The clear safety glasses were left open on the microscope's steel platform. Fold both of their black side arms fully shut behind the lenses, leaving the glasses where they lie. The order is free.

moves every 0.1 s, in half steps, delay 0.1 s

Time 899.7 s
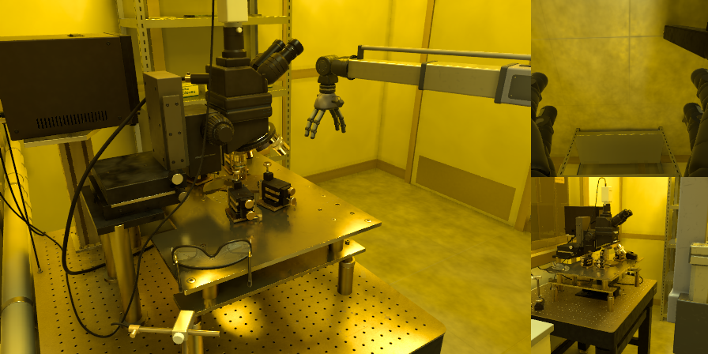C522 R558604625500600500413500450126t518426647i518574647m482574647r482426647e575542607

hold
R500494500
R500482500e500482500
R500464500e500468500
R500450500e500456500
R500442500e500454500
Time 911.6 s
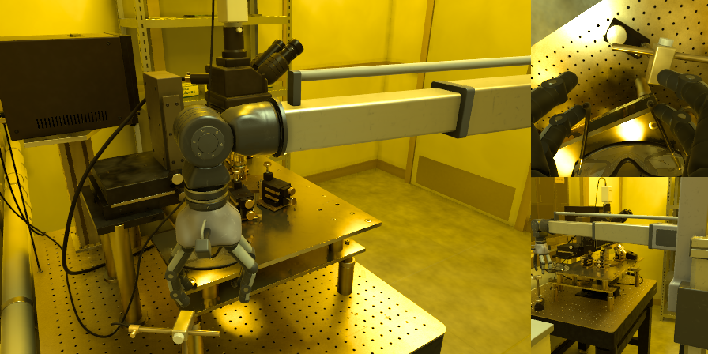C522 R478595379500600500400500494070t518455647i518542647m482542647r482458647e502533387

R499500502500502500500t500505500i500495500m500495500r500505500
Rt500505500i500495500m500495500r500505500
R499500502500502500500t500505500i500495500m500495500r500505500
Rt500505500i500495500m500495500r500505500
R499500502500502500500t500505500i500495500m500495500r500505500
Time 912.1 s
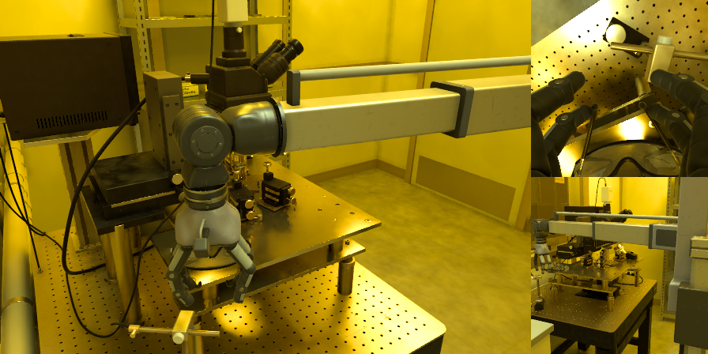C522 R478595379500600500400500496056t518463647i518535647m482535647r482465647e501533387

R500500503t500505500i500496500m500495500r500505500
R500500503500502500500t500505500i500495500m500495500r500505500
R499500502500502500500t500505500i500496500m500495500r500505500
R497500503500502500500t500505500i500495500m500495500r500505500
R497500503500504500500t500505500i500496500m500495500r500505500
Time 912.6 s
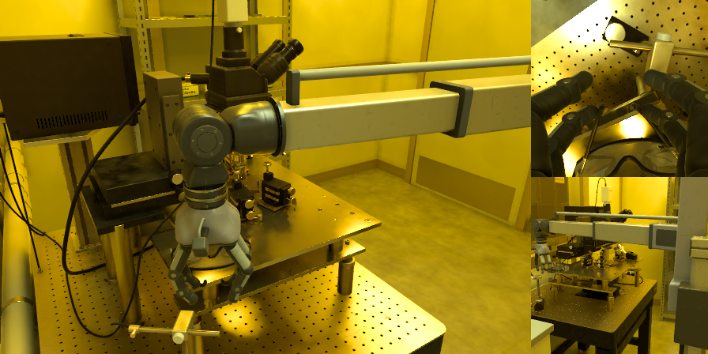C522 R477595380500600500400500498042t518470647i518529647m482529647r482471647e501533388

Rt500507499i500490498m500490498r500510498
R499500502500504500500t500516495i500477492m500477492r500523492
R499500504t500504500i500496500m500496500r500504500
R499500504500504500500t500501501i500500501m500500501r500500501
R497500503500504500500t500503500i500497500m500497500r500503500
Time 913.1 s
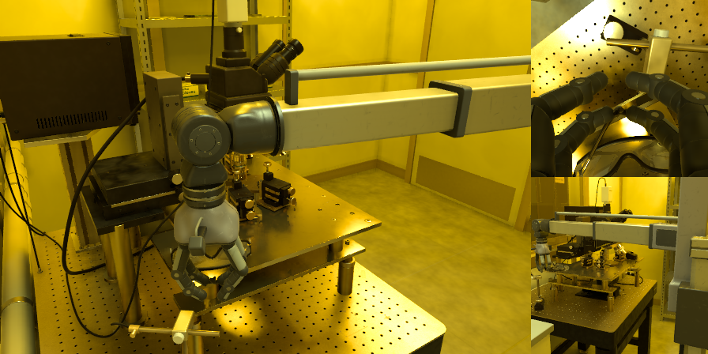C522 R477595380500600500400500501016t518482645i518514644m482514644r482486644e501533388

R499500502500504500500t500500501i500502502m500501502r500499502
R497500503500504500500t500502500i500498500m500497500r500503500
Rt500509497i500489496m500488496r500512496
Rt500497501i500506501m500506501r500494501
Rt500494501r500491502
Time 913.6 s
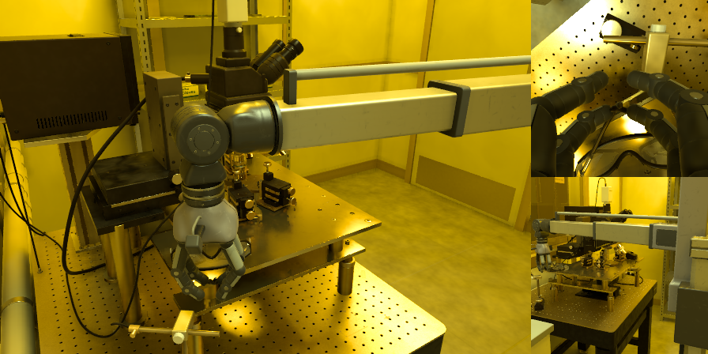C522 R477595381500600500400500504007t518487644i518510644m482510644r482490644e500533389

Rm500512503r500487503
Rm500506501r500494501
Rm500502500
hold
hold
R500494500
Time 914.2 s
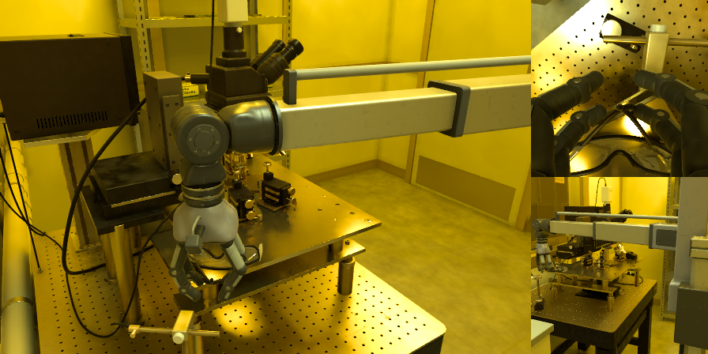C522 R477595381500600500400500504026t518479646i518521647m482521647r482479647e500533389

R500482500e502482501
R502466501e502466501
R502458501e502460501
R500462500e500462500
R498476499e500476500
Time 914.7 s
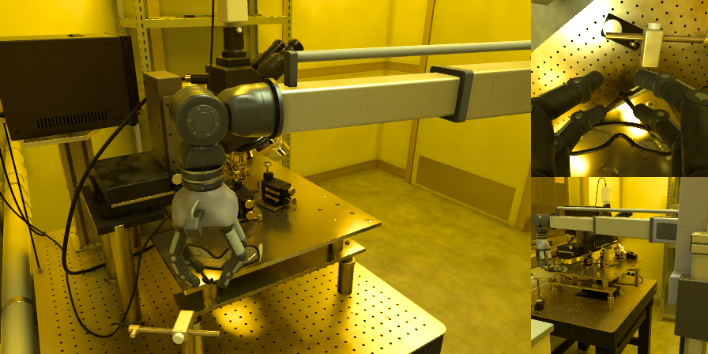C522 R477587381500600500400500504026t518479646i518521647m482521647r482479647e500525389

hold
hold
hold
hold
R492500506506492502500t500497500i500503500m500503500r500497500
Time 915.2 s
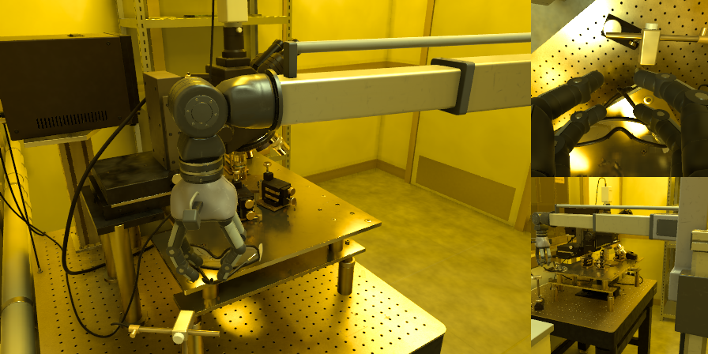C522 R477586381500600500400500504026t518479646i518521647m482521646r482479647e500524389

R484500513510480503500t500491500i500509500m500509500r500492500
R482498519515466504500t500489500i500512500m500512500r500489500
R483498523518456507500t500491500
R485494527519450508500
R491494526519450508500m500502500
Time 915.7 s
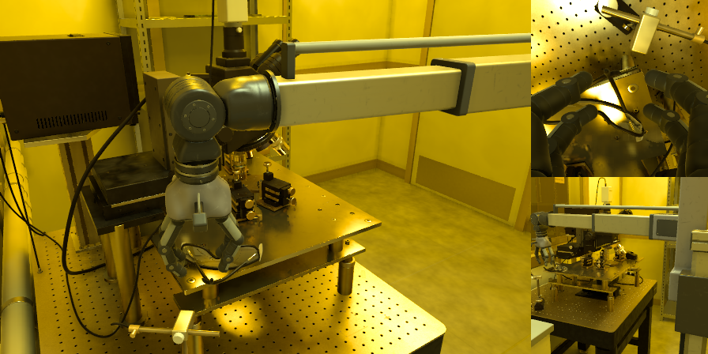C522 R473585386494599511403497477048t518468646i518532647m482532647r482468647e500524387

R492492528519450508500r500499500
R495492527518450507500
R495490527518450507500
R501490527515452507500
R508492522510460506500
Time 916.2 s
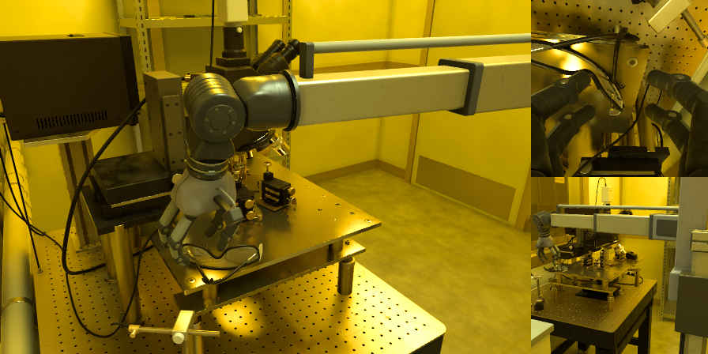C522 R471583393480596522424499435051t518467646i518533647m482533647r482467647e506524388

R511494515507470504500
R508496506503484503500
hold
hold
hold
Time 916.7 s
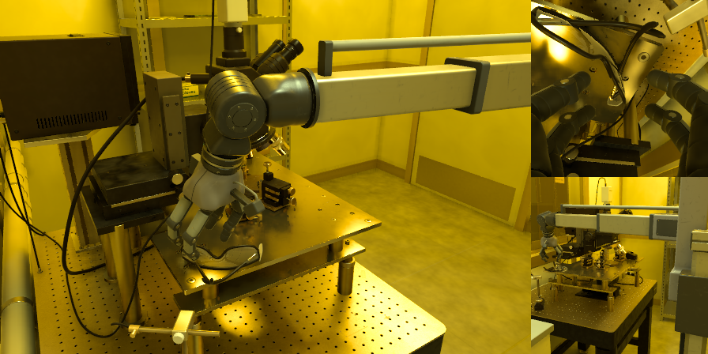C522 R472582396473594521437500422051t518467646i518533647m482533647r482467647e512524391

R500504500
R500518500e500518500
R500536500e500534500
R500548500e498544499
R500548500e500546500
R500538500e501540498
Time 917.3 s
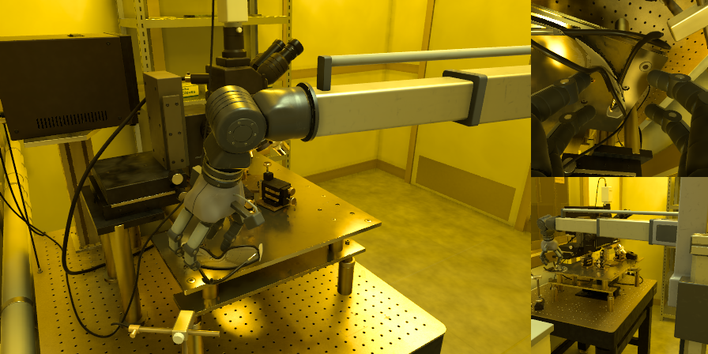C522 R472590396473594521437500422051t518467646i518533647m482533647r482467647e512533391

R500522500e501522498
hold
hold
R501498498t500501500i500499500m500499500r500501500
R503500497t500502500i500497500m500497500r500503500
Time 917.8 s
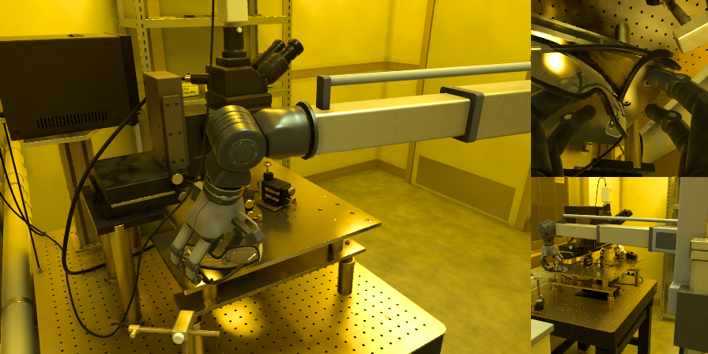C522 R472593396473594521437500422051t518467646i518533647m482533647r482467647e512536391

R503500497500496500500t500504499i500494499m500494499r500506499
R503500500500494500500t500504500i500496500m500496500r500505500
R504500501500492500500t500504500i500495500m500495500r500505500
R506500502500488500500t500504500i500496500m500496500r500504500
R506500502500486500500t500504500i500495500m500496500r500505500
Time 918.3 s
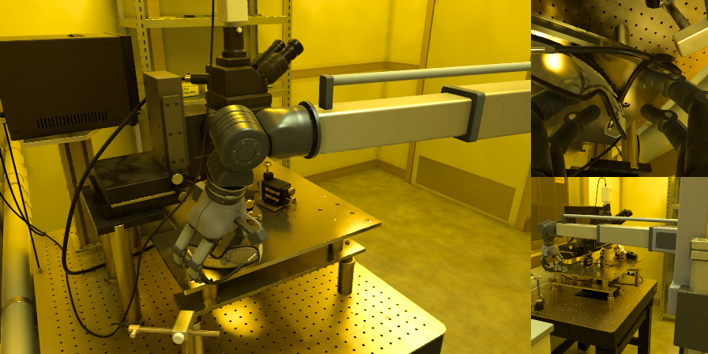C522 R473593396472594520441500419040t518472646i518528646m482528646r482473647e514536392

R506500502500486500500t500504500i500495500m500496500r500505500
R506500502500486500500t500504500m500496500r500505500
R505500504500486500500t500504500i500495500m500496500r500505500
R505500504500484500500t500504500i500495500m500496500r500505500
R503500503500482500500t500504500i500495500m500496500r500505500
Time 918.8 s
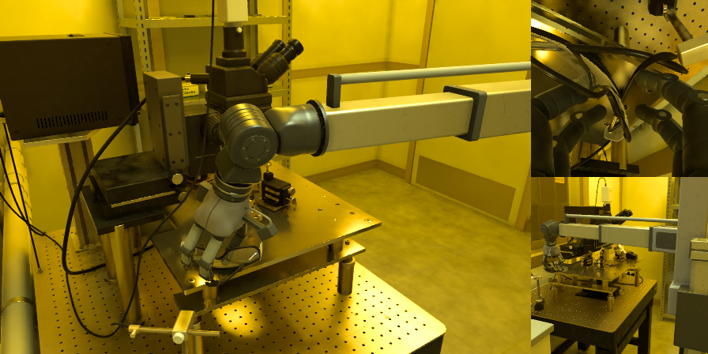C522 R475593396470594516452500412028t518478646i518522646m482522646r482480647e517536395

R503500503500482500500t500504500i500495500m500496500r500504500
R505500504500482500500t500504500i500495500m500496500r500505500
R505500504500478500500t500504500i500495500m500496500r500504500
R505500504500476500500t500504500i500495500m500496500r500505500
R503500503500474500500t500504500i500495500m500496500r500505500
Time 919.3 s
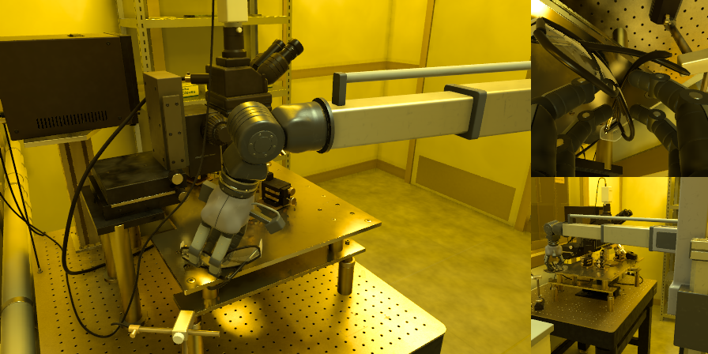C522 R476593397467594510470500405015t518484646i518515647m482516646r482487647e520536399

R503500503500474500500t500504500i500495500m500496500r500505500
R503500503500484500500t500504500i500495500m500495500r500505500
Rt500499500i500494500m500495500r500505500
Ri500494500m500501500r500501500
R497500500500500500500t500501500i500497499m500497499r500503499
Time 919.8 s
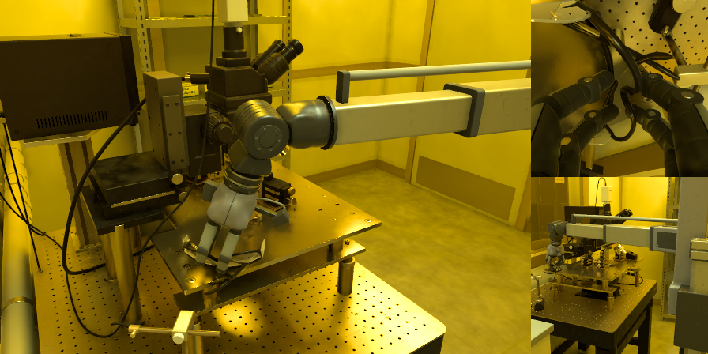C522 R476593397466594506483500401007t518487647i518510647m482513647r482492647e521536401

R494500500500496500500t500505499i500495497m500493497r500506497
R490500502500490500500i500495497
R485500506500484500500
R481500507500482500500
R481500507500484500500
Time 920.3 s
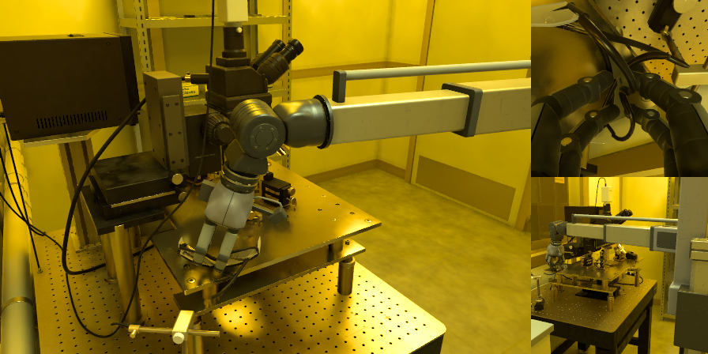C522 R474593398466594503492500400005t518488647i518508647m482512647r482492647e518536404

R486500504500488500500
R493500502
Rt500502499i500496498m500496498r500505498
Rt500501500i500499500m500499500r500502500
Rt500499500i500501500m500501500r500499500
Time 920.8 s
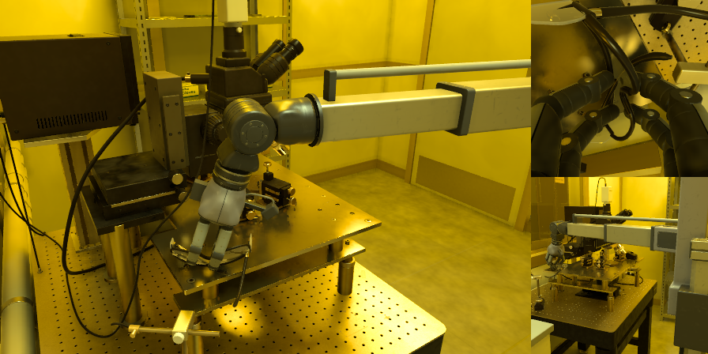C522 R472593399466594500499500400005t518488646i518509646m482512647r482492647e516536405

Rt500498500i500501500m500501500
Rt500497500i500502500m500502500r500498500
R500500500t500497500i500502500m500502500r500497500
Rt500493500i500508500m500505500r500492500
Ri500509500m500505500r500490500
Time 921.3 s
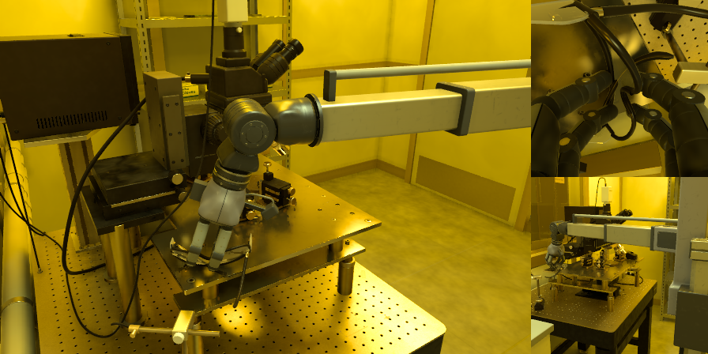C522 R472593399466594501498500400011t518485646i518512647m482515647r482490647e517536405

Rt500496500i500507500r500492500
Rt500500501i500503500
hold
Rt500501500
hold
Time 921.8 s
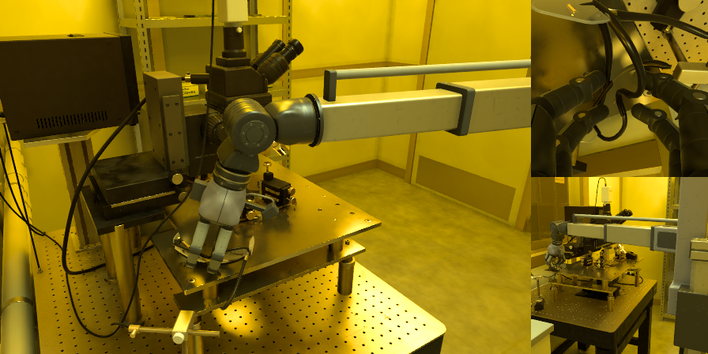C522 R472593399466594501498500400022t518481647i518519647m482519647r482481647e517536405

hold
R500496500
R500482500e502482501
R500464500e502466501
R500452500e503456500
R500452500e502454501
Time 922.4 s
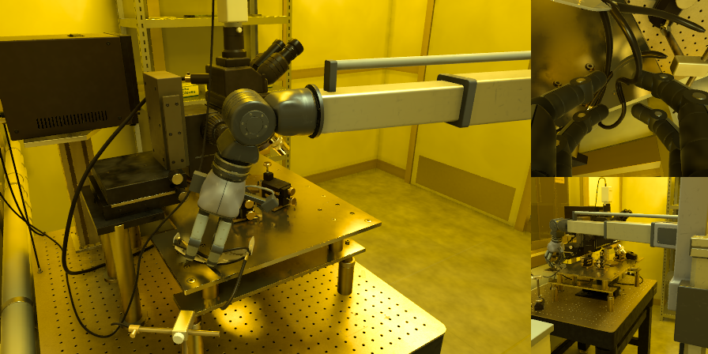C522 R472587399466594501498500400022t518481647i518519647m482519647r482481647e517529405

R500460500e502462501
R500478500e502478501
hold
hold
R493502502498510499500t500497500i500503500m500503500r500497500
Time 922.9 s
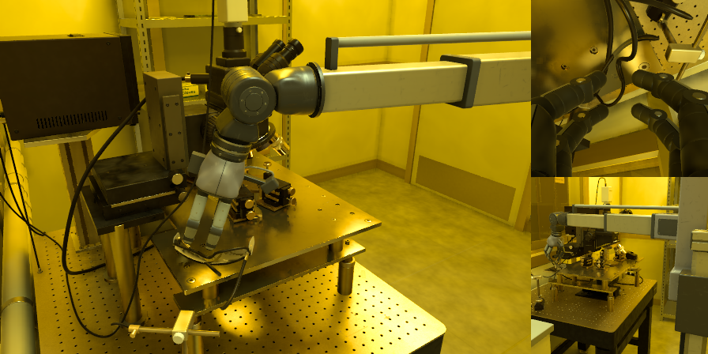C522 R472582399466594501498500400022t518481647i518519647m482519647r482481647e517524405

R488502505497522497500t500491500i500508500m500508500r500492500
R481504507495534493500t500490500i500510500m500509500r500491500
R477506509492542491500t500493500
R474506509491548489500i500504500
R475506511492548491500
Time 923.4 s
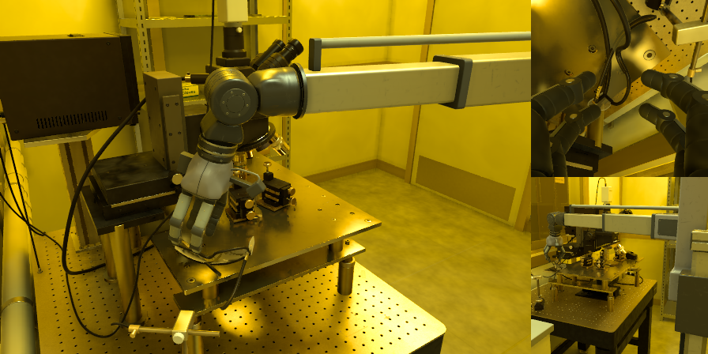C522 R467583401473596505467495406042t518471647i518529647m482528647r482472647e508524404

R477506512492548491500
R476506513492548491500
R477504515492548491500
R480504514492548491500
R481504516491548489500
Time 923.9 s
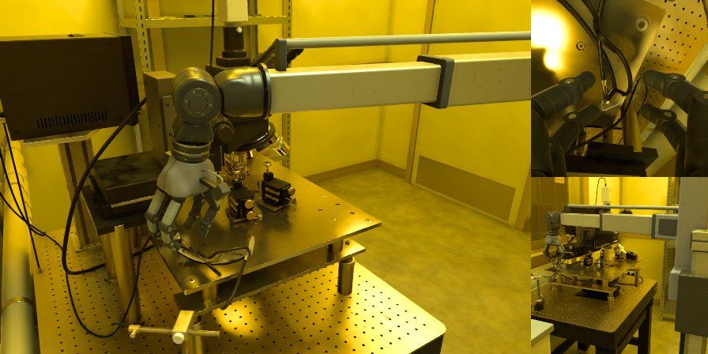C522 R461585405484598507429494430042t518471647i518529647m482529647r482471647e495524406

R481504516491550489500
R481504516492550491500
R484502516492548491500
R486502517492548491500
R489502517491546492500
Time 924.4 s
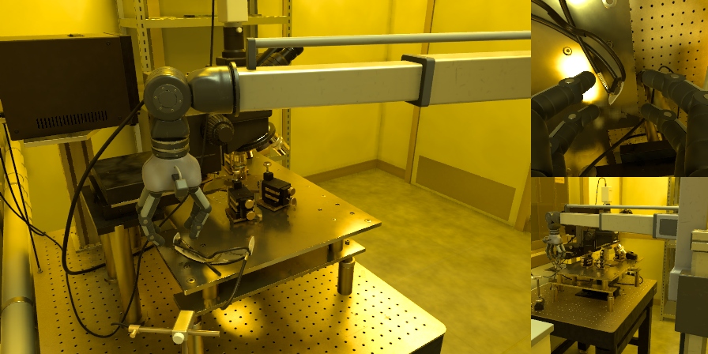C522 R457585409495600504405497469042t518471647i518529647m482529647r482471647e484524412

R493500512492538494500
R494500508494528495500
R496500505498514496500
R499500502
R500500500500500500500
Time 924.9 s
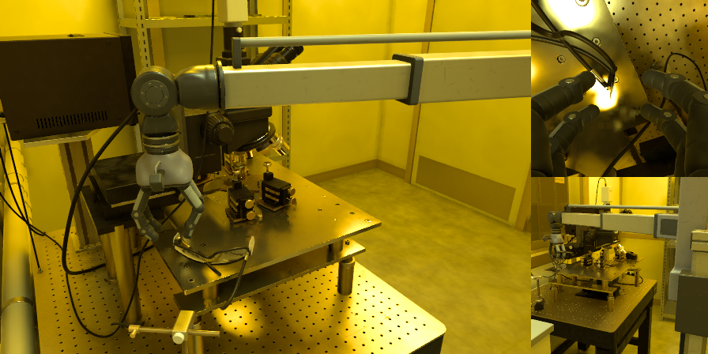C522 R456586411500600500401500490042t518471647i518529647m482529647r482471647e480524415

hold
hold
R500510500e500510500
R500524500e500524500
R500536500e500536500
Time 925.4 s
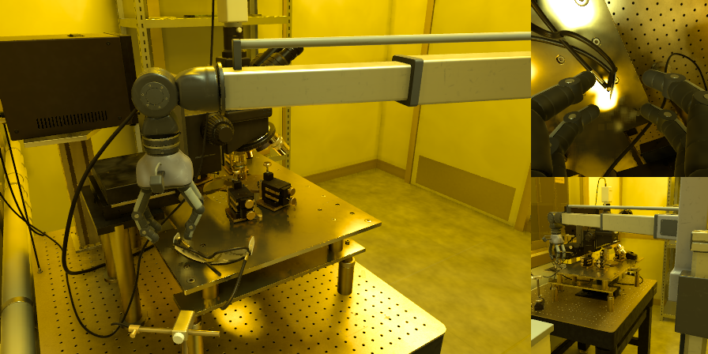C522 R456588411500600500401500490042t518471647i518529647m482529647r482471647e481526415

R500536500e500534500
R500522500e500522500
hold
hold
hold
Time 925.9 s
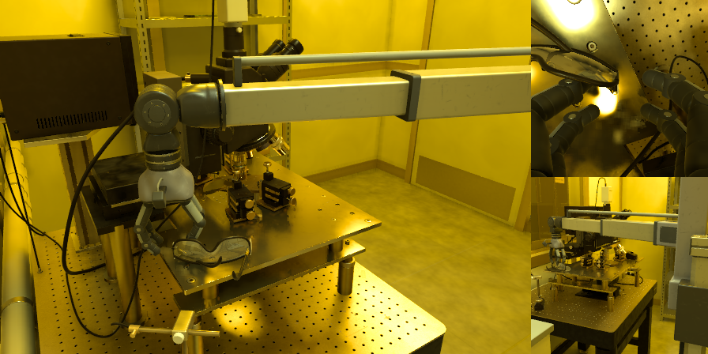C522 R456593411500600500401500490042t518471647i518529647m482529647r482471647e481531415

hold
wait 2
R500498500
R500494500
hold
hold
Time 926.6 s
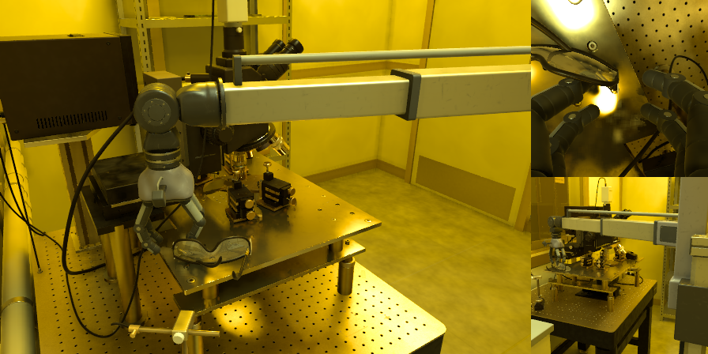C522 R456592411500600500401500490042t518471647i518529647m482529647r482471647e481530415

hold
R494500500
R490500502
R489500504
R490500502
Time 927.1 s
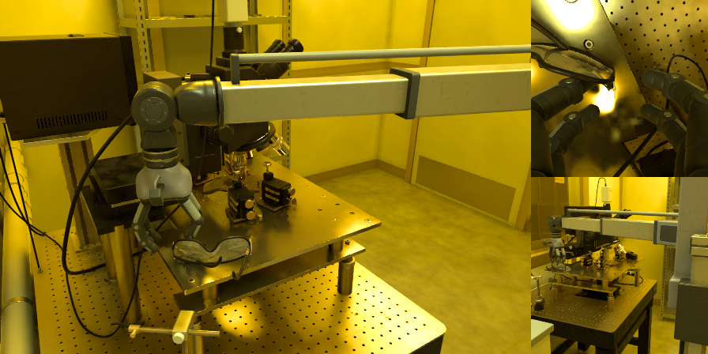C522 R454592411500600500401500490042t518471647i518529647m482529647r482471647e479530416

R493500502
hold
hold
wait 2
R500506500
R500508500
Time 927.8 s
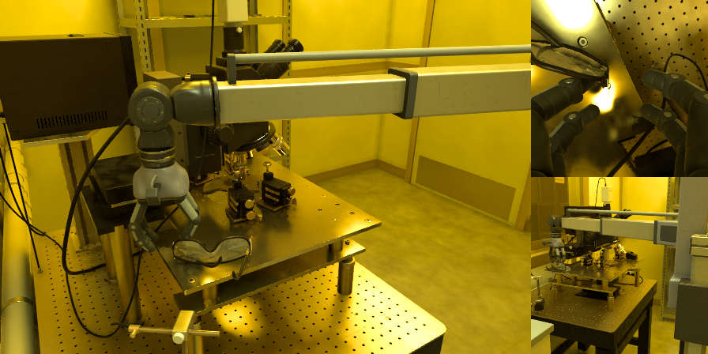C522 R454592412500600500401500490042t518471647i518529647m482529647r482471647e478531416

hold
hold
R500500500
R500502500
hold
R500504500m500500499
